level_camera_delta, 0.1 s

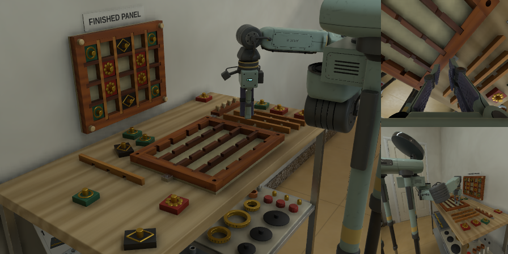R 173 468 1266, 0 100 -1, 1 1 100, 20. Base. Camera 548, -1 38 93, 100 3 0

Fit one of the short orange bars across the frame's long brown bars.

R524500544501521500499 B500500500
